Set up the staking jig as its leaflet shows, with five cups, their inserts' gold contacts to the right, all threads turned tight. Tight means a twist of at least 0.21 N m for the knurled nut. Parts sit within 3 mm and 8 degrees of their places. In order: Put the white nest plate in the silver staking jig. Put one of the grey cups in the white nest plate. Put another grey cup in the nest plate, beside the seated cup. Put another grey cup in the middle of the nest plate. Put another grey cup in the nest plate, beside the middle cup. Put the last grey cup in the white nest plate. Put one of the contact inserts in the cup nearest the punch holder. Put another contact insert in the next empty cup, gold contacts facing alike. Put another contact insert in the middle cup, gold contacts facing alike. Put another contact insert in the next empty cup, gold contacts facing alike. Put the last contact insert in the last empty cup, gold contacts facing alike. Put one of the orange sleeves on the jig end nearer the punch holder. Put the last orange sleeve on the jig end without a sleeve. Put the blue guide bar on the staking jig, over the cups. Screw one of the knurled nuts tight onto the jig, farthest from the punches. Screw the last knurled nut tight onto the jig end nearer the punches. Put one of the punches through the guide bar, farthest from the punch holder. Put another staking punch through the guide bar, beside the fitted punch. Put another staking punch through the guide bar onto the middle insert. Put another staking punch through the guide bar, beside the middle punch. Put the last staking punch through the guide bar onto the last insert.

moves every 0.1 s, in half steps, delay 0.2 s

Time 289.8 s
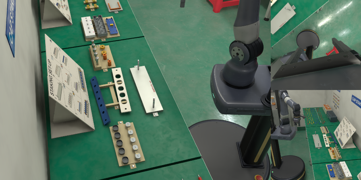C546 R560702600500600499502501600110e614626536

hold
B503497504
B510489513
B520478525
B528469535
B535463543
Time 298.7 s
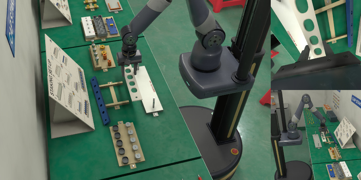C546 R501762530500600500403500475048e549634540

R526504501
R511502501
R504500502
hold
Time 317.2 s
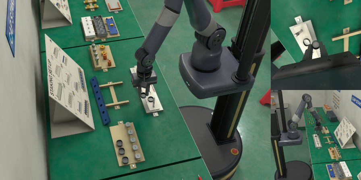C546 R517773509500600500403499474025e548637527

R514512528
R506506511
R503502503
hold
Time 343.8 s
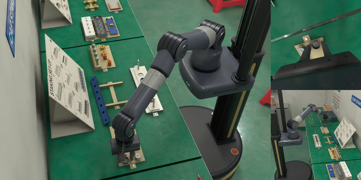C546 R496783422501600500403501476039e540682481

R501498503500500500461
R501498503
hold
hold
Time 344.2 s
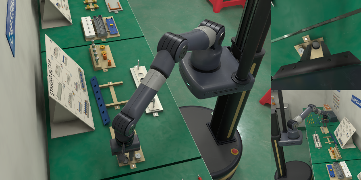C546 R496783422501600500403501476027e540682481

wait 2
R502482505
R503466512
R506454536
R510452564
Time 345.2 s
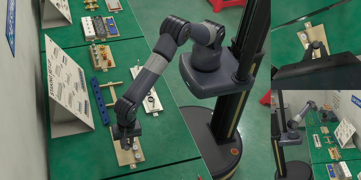C546 R498772437500600500403500476025e542663492

R514498605
R514498605
R515500606502498501500
R514500603
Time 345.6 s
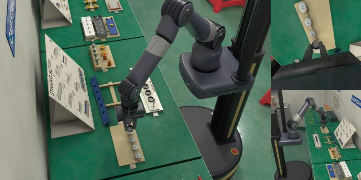C546 R501772460500600500403500476025e543651504

R514500605
R514498605
R515498606
R514500605
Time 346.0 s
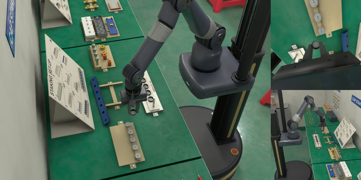C546 R504772483500600500403500475025e544644515

R514500605
R515500606
R515500606
R513498607502498501500
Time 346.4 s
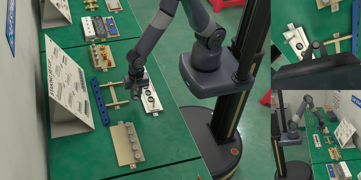C546 R507772508500600500403500475025e545639527

R514498605
R514500603
R514504605
R512510598
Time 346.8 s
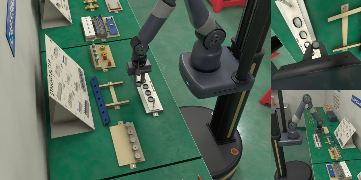C546 R510772529500600500403500474025e545636540

R509516577
R507520552
R503516528
R501508512
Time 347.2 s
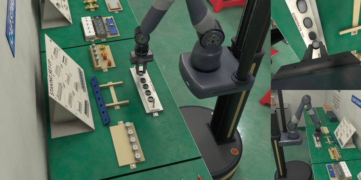C546 R512774547500600499403500474025e543637549

hold
hold
hold
hold
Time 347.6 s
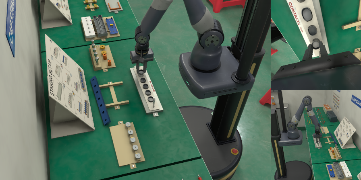C546 R512776550500600500403500474025e542638550

hold
R500500500
hold
R500500500
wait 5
R500506500
R497512501
R497514501
R499514502
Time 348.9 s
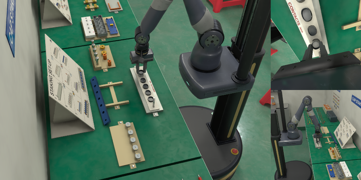C546 R512777550500600500403500474025e540639550

R500512500
R500510500
R500506500
hold
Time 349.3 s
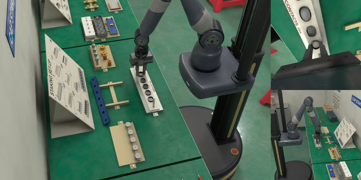C546 R512780550500600500403500474025e537641550

hold
R502504501500500500511
hold
hold
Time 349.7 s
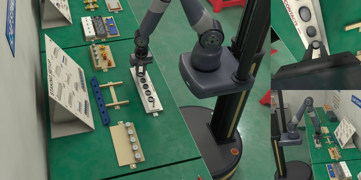C546 R512781550500600500403500474030e537641550

hold
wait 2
R500482500
R499464493499500502496
R498452471
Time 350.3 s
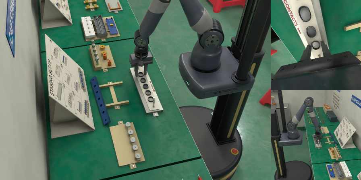C546 R511780550500600500403500474036e538640550

R496452446
R490464421
R489482405
R488494396
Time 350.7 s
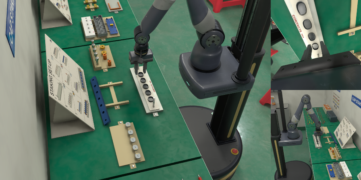C546 R510770538499600500403499474032e547635544

R487498393
R488500396
R488500396
R488500396
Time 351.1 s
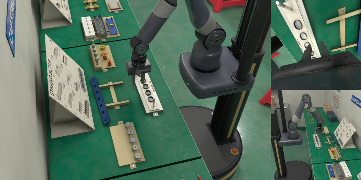C546 R507769515499600501403500474032e547637531

R487500393
R486498395
R488498396
R488500396
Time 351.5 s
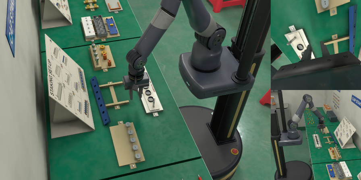C546 R505769491499600501403500474032e546641519

R488502396
R487506398
R488512402
R491522428
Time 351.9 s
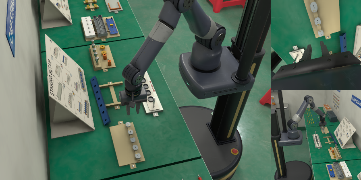C546 R502770468499600501403500474032e545649507

R496528456
R498520481
R500508496
R500502500497500501500
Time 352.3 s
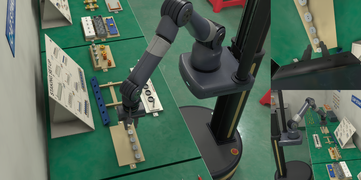C546 R500776457500600501403500474032e542656499

hold
hold
hold
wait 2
R500496504
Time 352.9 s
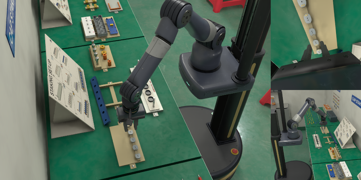C546 R500776456499600500403499474032e542656499

hold
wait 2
R501508503501500498500
R501520503
R501524503
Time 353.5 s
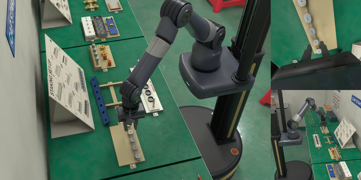C546 R500777457500600500403500474032e542656499

R502522501
R502514501
hold
R501500503498500499500
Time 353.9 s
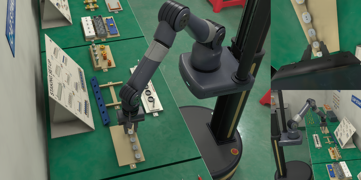C546 R500782457500600500403500474032e540659498

R501498503498500499468
hold
hold
hold
